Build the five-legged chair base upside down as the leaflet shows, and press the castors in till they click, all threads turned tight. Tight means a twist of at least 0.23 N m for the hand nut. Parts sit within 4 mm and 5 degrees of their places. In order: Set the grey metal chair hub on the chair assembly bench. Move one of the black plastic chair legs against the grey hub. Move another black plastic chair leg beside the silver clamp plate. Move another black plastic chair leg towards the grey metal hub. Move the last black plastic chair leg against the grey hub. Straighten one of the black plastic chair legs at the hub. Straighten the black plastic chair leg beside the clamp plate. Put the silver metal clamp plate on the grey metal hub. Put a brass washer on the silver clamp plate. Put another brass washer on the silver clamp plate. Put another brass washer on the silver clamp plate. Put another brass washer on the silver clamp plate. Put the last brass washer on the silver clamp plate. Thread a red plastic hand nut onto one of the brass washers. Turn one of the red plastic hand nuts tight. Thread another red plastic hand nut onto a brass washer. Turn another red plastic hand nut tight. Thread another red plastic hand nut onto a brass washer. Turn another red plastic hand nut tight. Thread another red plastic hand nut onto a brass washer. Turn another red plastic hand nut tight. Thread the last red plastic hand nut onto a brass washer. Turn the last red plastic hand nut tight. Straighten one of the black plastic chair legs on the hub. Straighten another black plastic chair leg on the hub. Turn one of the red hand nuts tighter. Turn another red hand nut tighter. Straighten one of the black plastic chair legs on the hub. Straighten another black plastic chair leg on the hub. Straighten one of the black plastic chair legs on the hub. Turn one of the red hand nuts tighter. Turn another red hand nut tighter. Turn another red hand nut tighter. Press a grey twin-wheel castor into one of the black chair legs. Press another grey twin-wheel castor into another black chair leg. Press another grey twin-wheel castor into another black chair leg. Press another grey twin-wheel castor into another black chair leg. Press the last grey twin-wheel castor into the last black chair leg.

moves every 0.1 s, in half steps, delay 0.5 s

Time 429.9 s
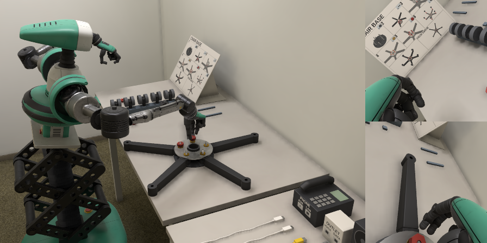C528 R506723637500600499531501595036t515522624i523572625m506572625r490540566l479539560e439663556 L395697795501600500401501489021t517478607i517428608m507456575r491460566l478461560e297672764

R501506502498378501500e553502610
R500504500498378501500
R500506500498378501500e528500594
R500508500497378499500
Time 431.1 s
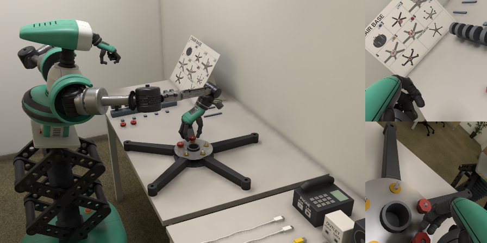C528 R506726637500600501408500461036t515522624i523572625m506572625r490540566l479539560e464663601 L395697796500600500401501489021t517478607i517428608m507456575r491460566l478461560e297672764

R500500500500504500500t501510498i499496499m500496498r500500499l500500498e501496504
R499500498500528500500t502517495i499493498m500493497r500500497l501500497e500500496
R499498498500556500500t501514497i499493499
R499498498500584500500t502513497r500500497l501501497e493506464
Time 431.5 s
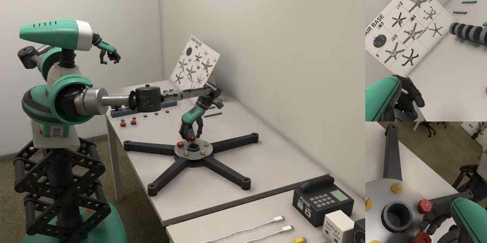C528 R506726637500600500408500460032t515523624i524570625m506570625r490540566l479539560e464663601 L395697795500600500401501489021t517478607i517428608m507456575r491460566l478461560e297672764

R499498498500604500500t503515495i499493498m500493498r500500497
R499498498500614500500t503518494i499491497m500492497r500500497l500500498
R500498500502614499500t503520493i499490497m500490497r500500497l500500498e471498409
R500496500502614499500t503522492i498489497m500490496l500500498
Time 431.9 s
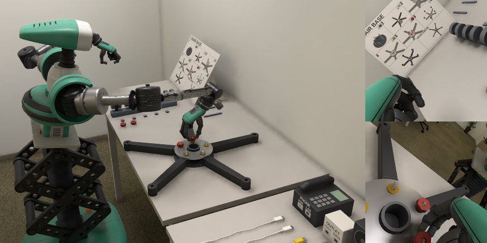C528 R506726637500600499404500472023t514529624i524566625m506566624r490540564l479539558e465663601 L395697796500600500401501489021t517478607i517428608m507456575r491460566l478461560e297672764

R498496501502616499500r500501497l500501498
R500494500504616499500l500501498e439494399
R501494502504614499500
R501494502503608497500t503521493r499501499l500501499
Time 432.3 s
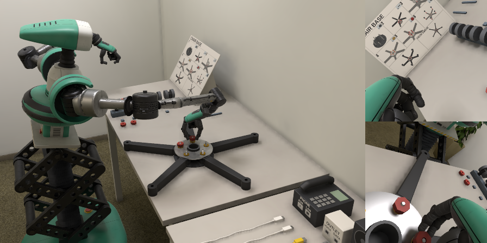C528 R506726637500600498410500544022t514530624i524566625m506566624r490540560l479540555e462665591 L395697795500600500401501489021t517478607i517428608m507456575r491460566l478461560e297672764

R501494502501602497500
R501492502502594499500
R501492504504588499500r500502499e465498468
R501492504504584499500e479494482
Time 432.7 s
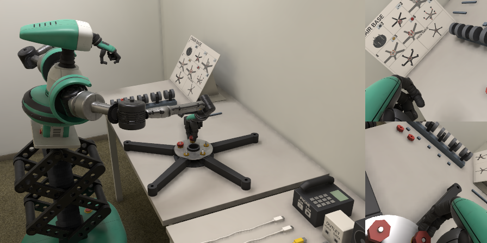C528 R506726636499600499472501596021t515530623i524567625m507566624r490541557l479541552e452664570 L395697795500600500401501489021t517478607i517428608m507456575r491460566l478461560e297672764

R501492504502582499500e489498493
R503492503502584499500e497506499
R503492503501588497500t504523492m499492497
R503492503501594497500
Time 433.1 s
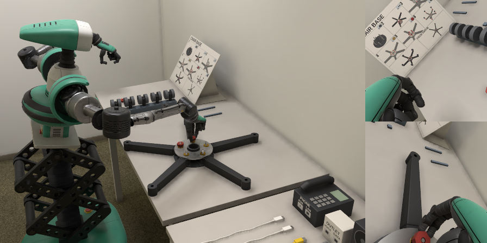C528 R506727636499600499535501593021t515530624i524566625m507565624r490542557l478541551e441664557 L395697795501600500401501489021t517478607i517428608m507456575r491460566l478461560e297672764

R505492502500602500500
R505494502500608500500e563476566
R505494502500612500500
R504494500500614500500e566474593
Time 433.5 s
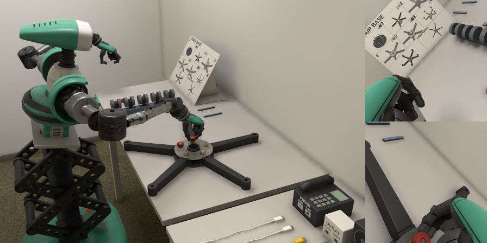C528 R506727636499600501587501550021t514529624i523565625m507565624r490543556l478541551e437664555 L395697795500600500401501489021t517478607i517428608m507456575r491460566l478461560e297672764

R504496500499616503500
R504496500499616503500
R502498499499616503500e544508590
R501500497497616503500e534500586
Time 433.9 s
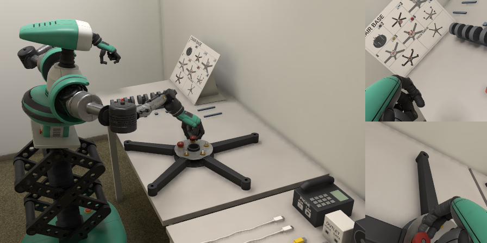C528 R506727637499600502599501488021t514529624i523565625m506564624r490543556l478541551e446662562 L395697795500600501401501489021t517478607i517428608m507456575r491460566l478461560e297672764

R499500498498612505500e524480583
R499500498498588505500e513474565
R499500498499562503500e508482544
R499500498499550503500e505492532
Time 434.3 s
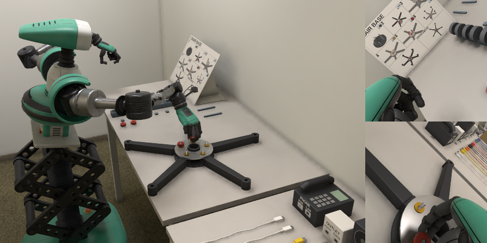C528 R506726637501600502550501414021t513529624i523565625m506565624r490543556l478541551e458660580 L395697795500600500401501489021t517478607i517428608m507456575r491460566l478461560e297672764

R499500498499546503500t506523492e503494525
R497502499500542504500e500474534
R497502497499528503500e498470529
R499500496501512502500
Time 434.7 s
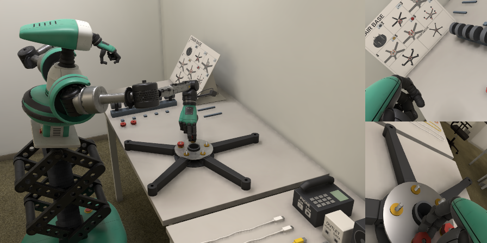C528 R507726637501600500487500401021t513529624i523565625m506565624r490543556l478541551e463657596 L395697796501600500401501489021t517478607i517428608m507456575r491460566l478461560e297672764

hold
hold
Rt504518494i499492497m500495498
Rt501506498i500497499m500498499
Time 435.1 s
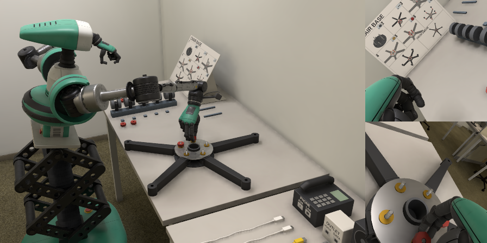C528 R507726637501600499453500412021t514529624i523565625m506565624r490543556l478541551e463654602 L395697796501600500401501489021t517478607i517428608m507456575r491460566l478461560e297672764

Rt500499500i500501500m500501500
Rt500499500i500501500m500501500
Rt501499500i500502500m500502500
Rt501499500i500503500m500503500
Rt501496500i500505501m500505501r500499501l500499501
Rt501495500i500503501r500500503l500499504
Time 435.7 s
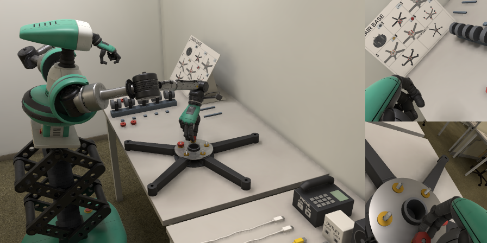C528 R507726637502600500451501413022t514529624i523566625m506565624r490543556l478541551e463652604 L395697796501600500401501489021t517478607i517428608m507456575r491460566l478461560e297672764

Rr500499504l500499503
Rt500499500i500501500m501501500r500497505l501499506
R498498501500494500500r500497504
R503496501500470500500r500498504l501499504
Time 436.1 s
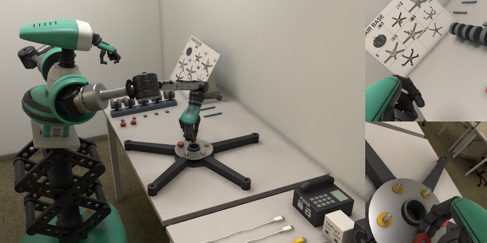C528 R507726637501600500451500413027t514526624i524567625m506567624r490543556l478541551e463652604 L395697795500600500401501489021t517478607i517428608m507456575r491460566l478461560e297672764

R504492500500442500500r500500502
R503490501499412498500r500500502e487466471
R500490500499392498500e478460453
R498490501499382498500r500501502e478484427
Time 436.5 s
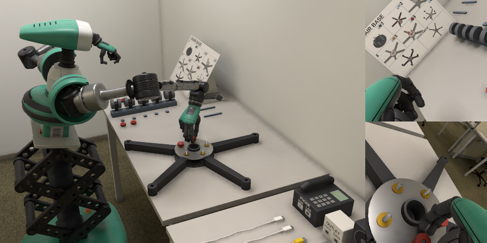C528 R507726636501600500451500413036t515521624i524571626m506571625r490541560l478540555e463652604 L395697795500600500401501489021t517478607i517428608m507456575r491460566l478461560e297672764

R500494500500382500500e477522402
R503488501501382497500e467536388
R500494500501382497500e458550385
R500492500499382498500
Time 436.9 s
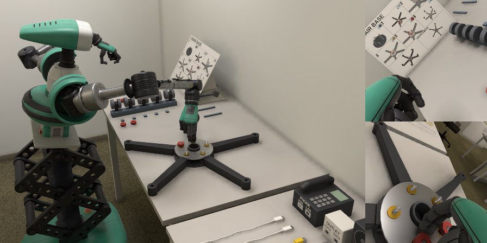C528 R507725637501600500488500401036t515521624i524572625m507571625r490540564l479539559e462648600 L395697796500600500401500489021t517478607i517428608m507456575r491460566l478461560e297672764

R499496498499382498500
R499494498499386498500
R499498496499390498500
R501498497502400499500
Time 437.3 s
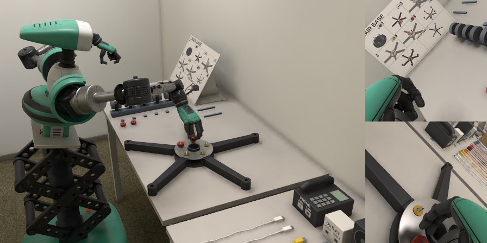C528 R507724637500600500559500419036t515521624i524572625m507571625r490540566l479539559e456650582 L395697796501600500401501489021t517478607i517428608m507456575r491460566l478461560e297672764

R503500497502410499500
R501500497502414499500
R501500497501418502500
R504502499501420502500
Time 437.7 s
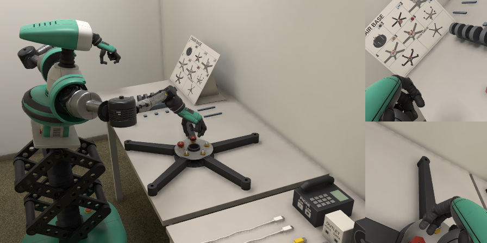C528 R507723637499600500600501503036t515521624i524572625m507571625r490540566l479539559e444658561 L395697795501600500401501489021t517478607i517428608m507456575r491460566l478461560e297672764

R502502499501418502500
R502504499501410502500
R500502500501402502500e550494550
R500504500501394502500
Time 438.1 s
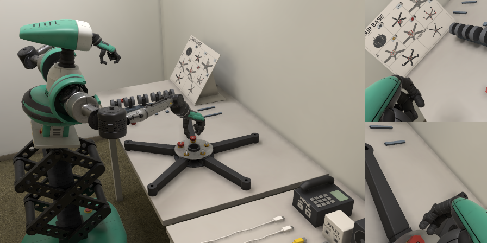C528 R507723637500600499580500560036t515521624i524572625m507571625r490540566l479539559e437663555 L395697795501600500401501489021t517478607i517428608m507456575r491460566l478461560e297672764

R500504500499388503500
R500506500499382503500e566500599
R500504500499380503500
R500506500499380503500
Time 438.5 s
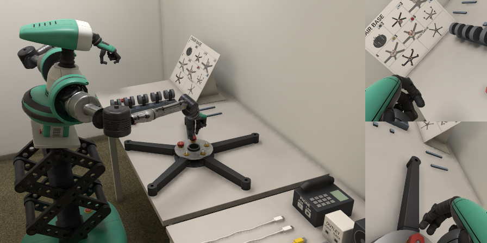C528 R507723637500600499523501597036t515521624i524572625m507571625r490540566l479539559e442663559 L395697795501600500401501489021t517478607i517428608m507456575r491460566l478461560e297672764

R498508501498380501500e541504606
R498508501498380501500e529496596
R500508500496382500500e518494579
R500504500496414500500e510496550
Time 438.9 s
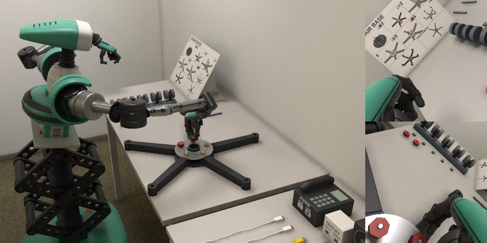C528 R507724637500600500445500584036t515521624i524572625m507571625r490540566l479539559e455663575 L395697795501600501401501489021t517478607i517428608m507456575r491460566l478461560e297672764

R500500500496460501500
hold
hold
R499502498499502498500t500501500i500499500
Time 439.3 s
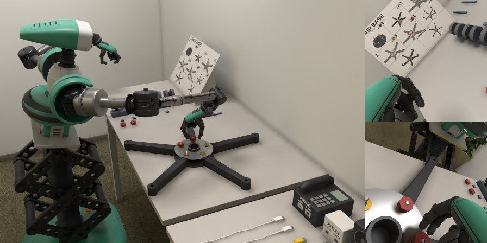C528 R507725637500600501401500512036t515521624i524572625m507571625r490540566l479539559e463663595 L395697795500600500401500489021t517478607i517428608m507456575r491460566l478461560e297672764

R499502498501500497500t500506500i500495500m500494500
Rt500510500i500495500m500491500
R500500500500504500500t500504500i500495500m500496500
R500500500500530500500t500499500i500495500m500502500
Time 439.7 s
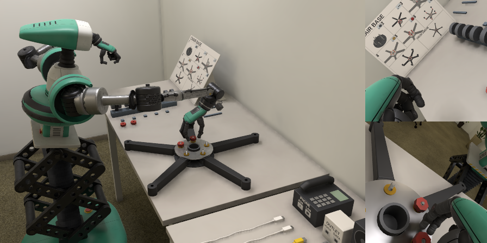C528 R507726637499600500404499473036t515521624i524572625m507571625r490540566l479539559e465663602 L395697795501600500401501489021t517478607i517428608m507456575r491460566l478461560e297672764

R500500500500560500500t500501500i500499500m500498500
R499500498500588500500t501511497i499496498m499493498r500500498l500500499e491502452
R499500498500608500500t502520494i499492497m499489496r500500497l500500497
R500496500502618499500t502520494i499491497m499489496r500500497l501500497
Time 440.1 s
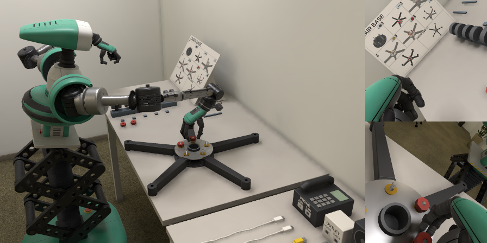C528 R507726637500600500404500474029t515525624i524569626m507568625r490540566l479539559e464663601 L395697795500600500401501489021t517478607i517428608m507456575r491460566l478461560e297672764

R498496501502620499500t502521493i499490497m500488495r500500497e457494394
R500494500502620499500t502522493i498489497m500487495r500500497l501501497
R501494502502620499500t502522492r500500497
R501492502503618497500r500500497l500500498e434494407
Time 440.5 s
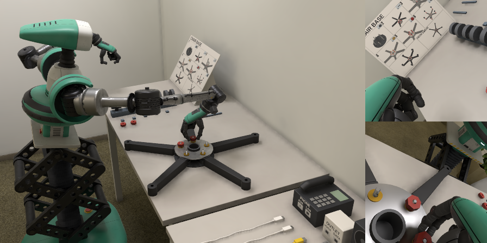C528 R507726637500600499401501512024t515528624i524565625m506567626r490540566l479539559e464664596 L395697795500600500401501489021t517478607i517428608m507456575r491460566l478461560e297672764

R503492501503616497500r500500497l500500498e435492422
R503492501503604497500e444498440
R503492501503590497500e454502455
R503492501503584497500r500501498l500501499e465502468
